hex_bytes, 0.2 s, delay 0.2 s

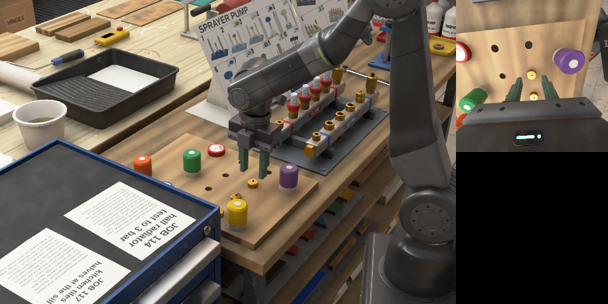R 61 782 1193, 0 100 0, 82 0 -58, 40. Base. Camera 846, 0 53 85, 100 0 0

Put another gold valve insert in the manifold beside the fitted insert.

8087FB858800800800A2F800800800
